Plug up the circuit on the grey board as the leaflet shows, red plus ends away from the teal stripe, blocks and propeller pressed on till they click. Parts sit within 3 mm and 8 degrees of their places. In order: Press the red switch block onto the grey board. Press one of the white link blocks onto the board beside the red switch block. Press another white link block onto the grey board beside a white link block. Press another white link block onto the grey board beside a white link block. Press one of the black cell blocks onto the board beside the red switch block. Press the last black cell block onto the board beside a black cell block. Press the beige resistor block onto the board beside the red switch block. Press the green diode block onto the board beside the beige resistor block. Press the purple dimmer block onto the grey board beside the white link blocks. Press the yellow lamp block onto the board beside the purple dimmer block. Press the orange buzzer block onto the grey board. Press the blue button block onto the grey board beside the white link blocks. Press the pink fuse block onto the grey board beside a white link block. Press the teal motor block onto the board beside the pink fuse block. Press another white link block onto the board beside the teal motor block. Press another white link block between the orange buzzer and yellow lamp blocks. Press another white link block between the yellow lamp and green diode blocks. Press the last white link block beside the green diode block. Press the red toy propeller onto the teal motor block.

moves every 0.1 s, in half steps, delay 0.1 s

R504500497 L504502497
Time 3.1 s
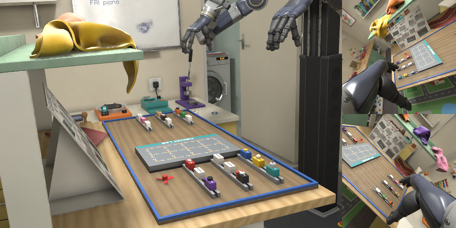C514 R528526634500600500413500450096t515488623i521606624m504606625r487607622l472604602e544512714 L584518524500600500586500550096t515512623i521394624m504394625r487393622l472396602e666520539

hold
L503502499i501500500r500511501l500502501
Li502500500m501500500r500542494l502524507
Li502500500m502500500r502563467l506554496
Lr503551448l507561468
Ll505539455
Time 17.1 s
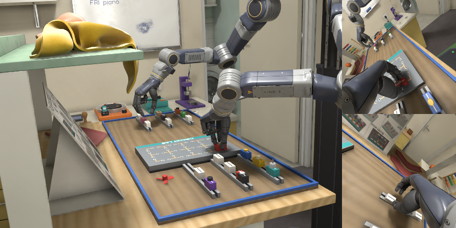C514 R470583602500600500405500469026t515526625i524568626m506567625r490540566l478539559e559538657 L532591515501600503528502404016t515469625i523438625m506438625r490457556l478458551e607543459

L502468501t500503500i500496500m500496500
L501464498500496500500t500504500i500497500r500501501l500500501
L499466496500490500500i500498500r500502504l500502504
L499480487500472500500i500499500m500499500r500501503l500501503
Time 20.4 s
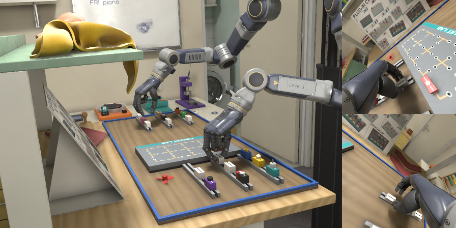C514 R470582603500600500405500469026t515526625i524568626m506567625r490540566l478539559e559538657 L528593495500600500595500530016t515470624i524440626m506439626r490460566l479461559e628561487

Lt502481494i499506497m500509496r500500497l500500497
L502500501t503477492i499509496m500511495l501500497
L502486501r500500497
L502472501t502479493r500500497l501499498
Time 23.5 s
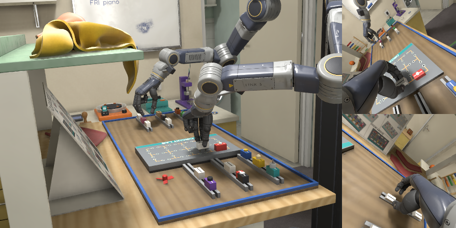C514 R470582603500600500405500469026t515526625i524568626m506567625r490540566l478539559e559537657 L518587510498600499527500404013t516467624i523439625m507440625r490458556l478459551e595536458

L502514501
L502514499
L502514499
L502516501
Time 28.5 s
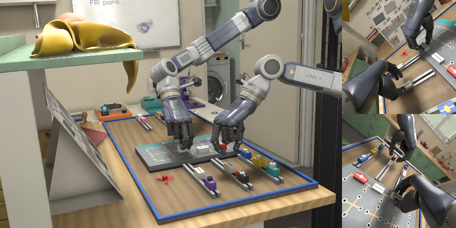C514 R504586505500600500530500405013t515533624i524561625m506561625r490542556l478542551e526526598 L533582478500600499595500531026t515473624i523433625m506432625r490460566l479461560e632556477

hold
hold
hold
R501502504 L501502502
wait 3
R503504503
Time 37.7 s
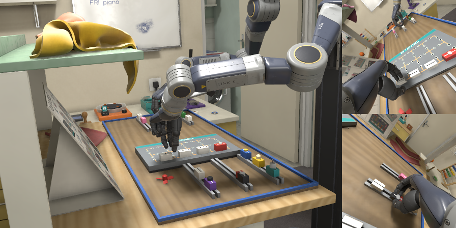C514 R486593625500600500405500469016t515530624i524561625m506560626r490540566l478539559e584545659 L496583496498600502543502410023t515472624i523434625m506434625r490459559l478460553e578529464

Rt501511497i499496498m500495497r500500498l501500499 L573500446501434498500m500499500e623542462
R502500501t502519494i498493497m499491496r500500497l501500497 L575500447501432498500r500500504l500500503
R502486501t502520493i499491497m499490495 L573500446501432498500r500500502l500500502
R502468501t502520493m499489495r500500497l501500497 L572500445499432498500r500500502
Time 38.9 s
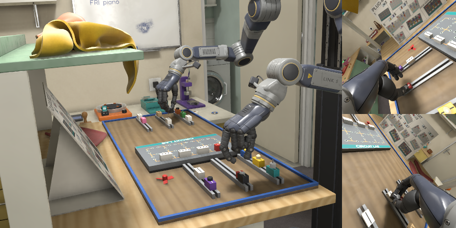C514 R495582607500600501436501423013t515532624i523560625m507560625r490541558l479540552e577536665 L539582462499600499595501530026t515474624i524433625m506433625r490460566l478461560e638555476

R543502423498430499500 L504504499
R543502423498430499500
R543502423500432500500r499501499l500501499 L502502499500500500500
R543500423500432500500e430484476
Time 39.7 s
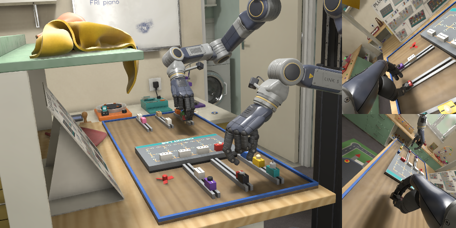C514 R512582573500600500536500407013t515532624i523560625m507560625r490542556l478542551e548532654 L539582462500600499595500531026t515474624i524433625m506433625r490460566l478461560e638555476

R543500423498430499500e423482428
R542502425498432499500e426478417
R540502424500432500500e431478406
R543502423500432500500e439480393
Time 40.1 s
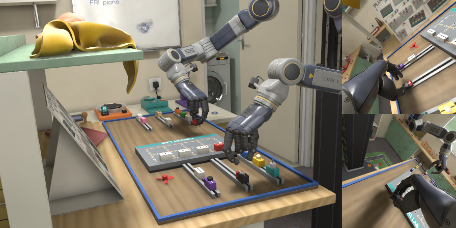C514 R521582556500600500578500437013t515532624i523560625m507560625r490542556l478542551e533528636 L539582461500600499595500531026t515474624i524433625m506433625r490460566l478461560e638555476

R543500423500430500500e449478386
R543500423498430499500e461476379
R543502423498432499500e473474374
R542502425499432502500
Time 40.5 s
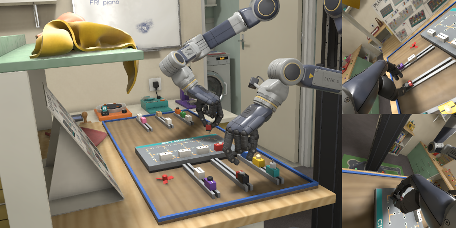C514 R529582541501600500598499479013t515532624i523560625m507560625r490542556l478542551e525524617 L539582461500600499595500531026t515474624i524433625m506433625r490460566l478461560e638555476

R539500430499436502500
R534500439500444500500
R525500457500460500500
R515502477499478502500
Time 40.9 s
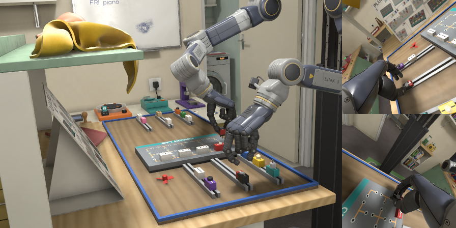C514 R536582526501600501597499524013t515532624i523560625m507560625r490542556l478542551e524519591 L539582461500600500595500531026t515474624i524433625m506433625r490460566l478461560e638555476

R506510493498492501500
R502518501498498499500
R501520502
R501518502
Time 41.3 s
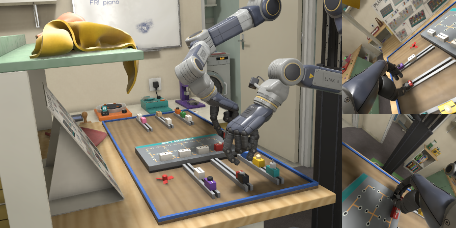C514 R537585524501600500595499530013t515532624i523560625m507560625r490542556l478542551e527519584 L539582461500600500595500531026t515474624i524433625m506433625r490460566l478461560e638555476

R501512502
Rt501519494i499491497m499489495r500501499
hold
hold
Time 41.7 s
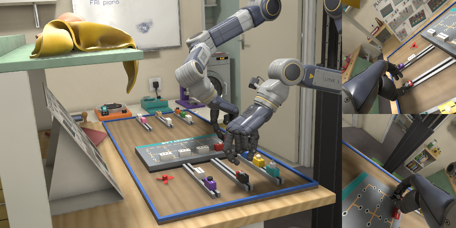C514 R537586524500600500595500530013t515532624i523560625m506559625r490543556l478542551e527520584 L539582461500600500595500531026t515474624i524433625m506433625r490460566l478461560e638555476

hold
hold
R501500504 L500500506
hold
R501502504
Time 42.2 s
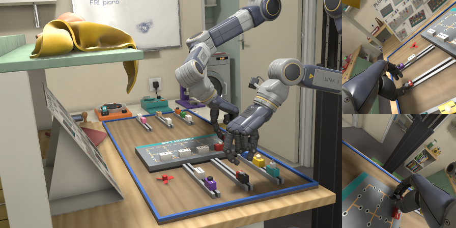C514 R537586524500600500595500530013t515532624i523560625m506559625r490543556l478542551e527520584 L539582462500600500595500531026t515474624i524433625m506433625r490460566l478461560e638555476

hold
hold
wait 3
R501504504500496500500
R501510504501490498500
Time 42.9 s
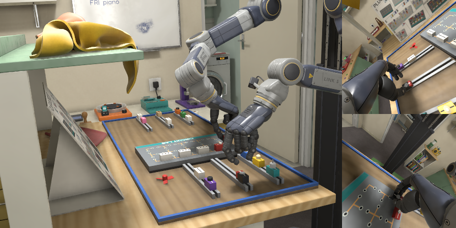C514 R537586524500600500595500530013t515532624i523560625m506559625r490543556l478542551e527520585 L539582462500600500595500531026t515474624i524433625m506433625r490460566l478461560e638555476

R503514505501490498500
R503514503
R501514502
R501514502
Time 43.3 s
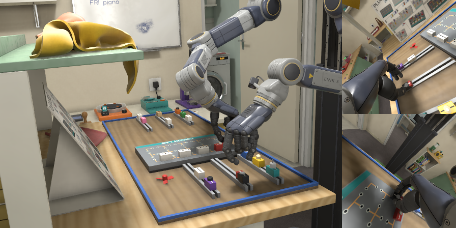C514 R537589525501600501594498535013t515532624i523560625m506559625r490543556l478542551e528521583 L539582462500600500595500531026t515474624i524433625m506433625r490460566l478461560e638555476

R501516502
R501516502
R501514502
R501518502 L501502502
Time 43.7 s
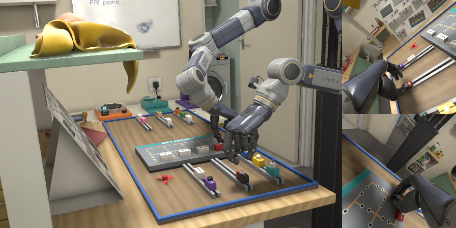C514 R537591525501600500594499535013t515532624i523560625m506559625r490543556l478542551e529522582 L539582462500600500595500531026t515474624i524433625m506433625r490460566l478461560e638555476

R501520502
R501520502
hold
hold
R499508502t501510497i499495498m500495498 L502516501
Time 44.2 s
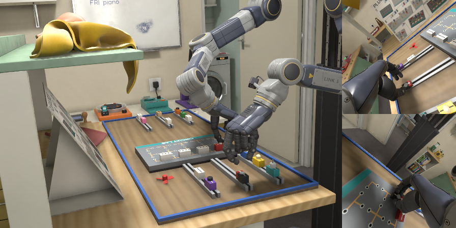C514 R537591525502600500594498535012t515532624i523560625m506559625r490543556l478542551e529522582 L539582462500600500595500531026t515474624i524433625m506433625r490460566l478461560e638555476

R499498502t500501500i500499500m500499500 L502530501
R499496502t500499500i500501500m500501500 L502540501
R501492502t500497500i500503500m500502500 L501542502t500497500i500504500m500504500
R501480504500502500500t500496500i500503500m500503500 L501532502500500500500t500496500i500505500
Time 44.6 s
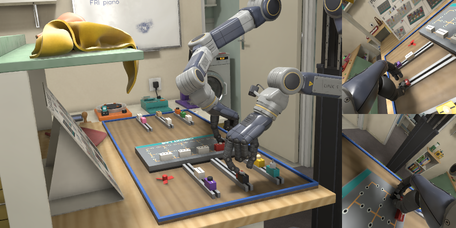C514 R537591525501600501594498535016t516530624i523562625m506561625r490543556l478542551e529522582 L539589462500600500595500531026t515474624i524433625m506433625r490460566l478461560e639556479

R497468510500506500500i500503500m500503500 L501522502i500505500m500504500
R487464530499520502500i500503500m500504500r500499502l500499501 L501514502t500496500i500505500m500505500
R477466552499538502500m500504500r500498504l500499504 Li500505500
R467478572500554500500i500502500r500497504l500499503e480510615 Lt500499500i500503500m500505500
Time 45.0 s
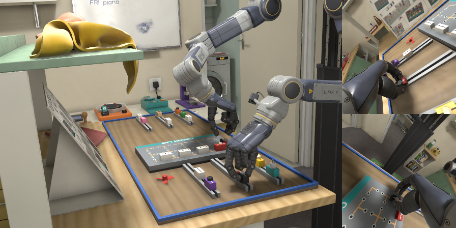C514 R534583530500600500598500520024t515527624i523566625m506566625r490542557l478541552e525522594 L539593462500600500595500531016t515470624i524439626m506439625r490460566l478461560e640557481

R462494585501564498500r500499505l501499505e494516631 L503502503t500494499i499503499m500502499r500499499l501500499
R460502590500568500500e512524634 Lt501485495i498506497m500505497r500500497l501500497
R460502589500568500500r500500503l500500503e529524631 L503498503t502478492i498510496m500508495
R458500588500568500500r500500502l500500502e542522624 L501484502t502480493r500500497l501500497
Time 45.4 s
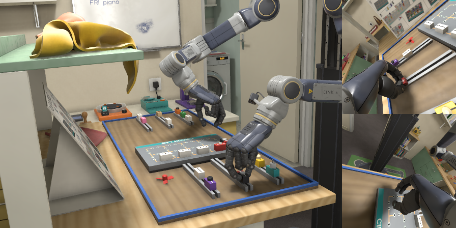C514 R527582546500600500597500477025t515527624i523567625m506567625r490540562l478540557e525525616 L539593462500600500595500531014t515468624i523440625m506439625r490460564l479461558e640557481

R458500590500568500500r500500502e551520614 L502466501i498512496m499510496r500500497l501499497
R458502590500568500500r500500502e560518604 L501450504500504500500m499510496r500500497
R458502588500568500500r500500502l501500501e568516592 L501444511500510500500t502481493r500500497l500500498
R458502588500568500500e573516579 L499458525500528500500i499511496r500499497l500500498
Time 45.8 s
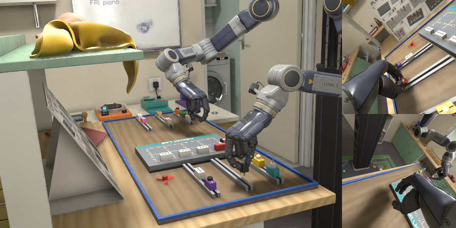C514 R517582566500600499573499432026t515527624i523567625m506567625r490540565l478540558e537530641 L539584463500600500596500529013t515468624i523440625m506440625r490460561l479460555e639556478

R458500588500568500500e574514569 L499480539500546500500
R460500589502568501500l500499501e575512559 L498494549500560500500
R460502589502566501500e574510548 L496500557500566500500r500499498l500499499
R459502586499566502500e571510537 L496502559502568501500
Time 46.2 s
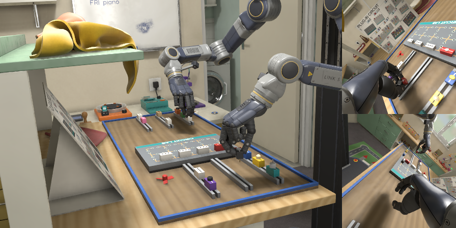C514 R507581587500600499524499403026t515527624i523567625m506567625r490540566l479539560e558534659 L538580473500600499599500486013t515468624i524440625m506440625r490459558l479460553e638550467

R459502586499568502500e567510529 L498502560502570501500
R458500588502568501500 L498502558502570501500t502480493r499499499l500499499
R458500588502568501500 L496502559500570500500
R459500586500568500500 L496502559500570500500
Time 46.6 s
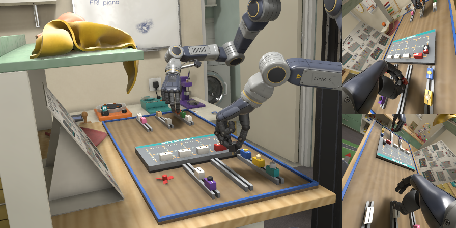C514 R498581607499600500472500404026t515527624i523567625m506567625r490540566l479539560e572537664 L537580486500600499578499438013t515468624i524440625m506440625r490458557l478459551e630544458

R459500586500568500500e541502510 L496502559502570501500
R458502588502568501500 L496502557502568501500
R458502588502566501500 L498502560500568500500
R459500586500566500500 L498502560500570500500
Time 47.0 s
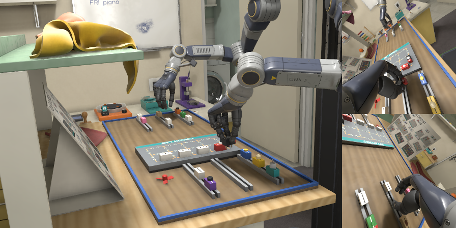C514 R490581623500600500433500426026t515527624i523567625m506567625r490540566l479539560e578537665 L536580497500600500543500410013t515468624i524440625m506440625r490458556l478459551e620540454

R462500585500566500500 L496502559500570500500e410470495
R468500570501556502500 L496502557500568500500e407468505
R477500554501542502500 L498502558500568500500e408472518
R487500530502524501500 L498502558502570501500e407474528
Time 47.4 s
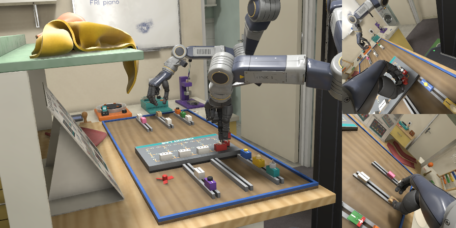C514 R481581641499600500406499465026t515527624i523567625m506567625r490540566l479539560e581539664 L535580512500600499485499401013t515468624i524440625m506440625r490458556l478459551e596533455

R497502510502510501500 L498502560502570501500e407472536
L496500559500568500500
R502500499 L496502557500568500500
L498502558500568500500
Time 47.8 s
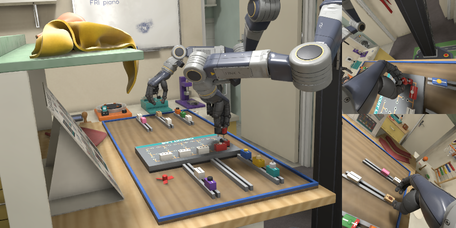C514 R480581643499600500405500470026t515527624i523567625m506567625r490540566l479539560e581539664 L534580524500600500442500418013t515468624i524440625m506440625r490458556l478459551e581528461

L498502558500568500500
L497500553500564500500e432468572
L498500545500554500500e444470567
L500502531500538500500
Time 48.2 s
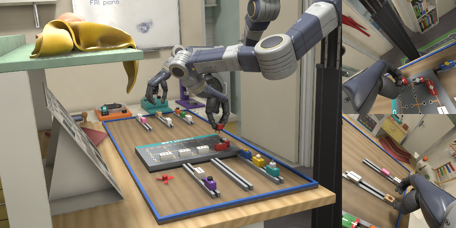C514 R480581643499600501405500469026t515527624i523567625m506567625r490540566l479539560e581539664 L533580537501600499409500460013t515468624i524440625m506440625r490458556l478459551e562521480

L501506517500522500500
L503518505
L502528499
L503528497
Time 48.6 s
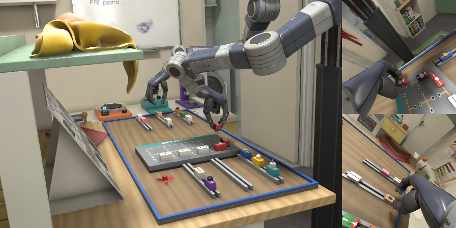C514 R480581643499600501405499469026t515527624i523567625m506567625r490540566l479539560e581539664 L533582539501600499405501469013t515468624i524440625m506440625r490458556l478459551e560521484

L502522499
L502512501501500502500
hold
L502502499
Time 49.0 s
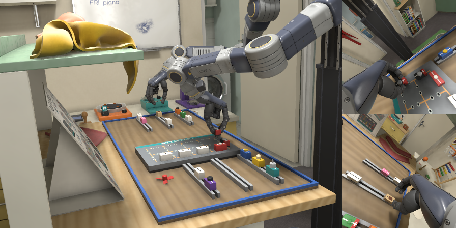C514 R480581643499600501405499469026t515527624i523567625m506567625r490540566l479539560e581539664 L533586539500600500405500469013t515468624i524440625m506440625r490458556l478459551e561523485

L503502497500500500500
hold
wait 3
R503500497
R504500495 L503500497
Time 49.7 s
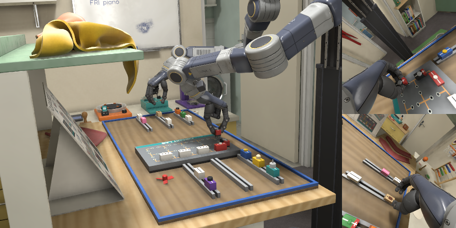C514 R480581643499600501405499469026t515527624i523567625m506567625r490540566l479539560e581539664 L533586539500600500405500469013t515468624i524440625m506440625r490458556l478459551e561523485

hold
hold
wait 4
L502504499
L501510496501498498500
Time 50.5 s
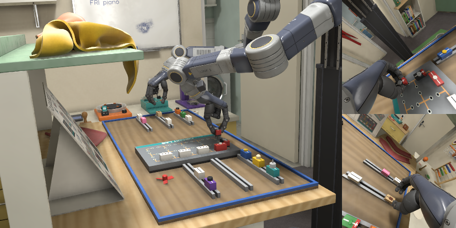C514 R480581642499600501405499469026t515527624i523567625m506567625r490540566l479539560e581539664 L533586539500600500405500469013t515468624i524440625m506440625r490458556l478459551e561523485

L501514496
L503516497502500499500
L502516499
L502514499
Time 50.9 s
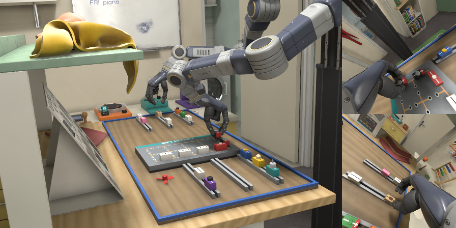C514 R480581642499600501405499469026t515527624i523567625m506567625r490540566l479539560e581539664 L533589539501600501405502468013t515468624i524440625m506440625r490458556l478459551e561524485

L502514499
L502514499
L502516499
L502518499
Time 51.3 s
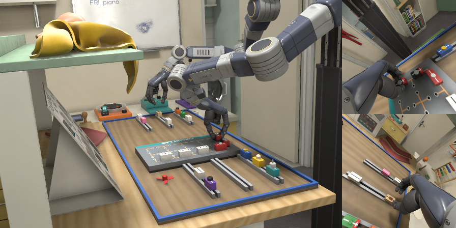C514 R481581642499600501405499469026t515527624i523567625m506567625r490540566l479539560e581539664 L533591538501600501405502468013t515468624i524440625m506440625r490458556l478459551e562525486

L502518499
L501520498
hold
L502518499
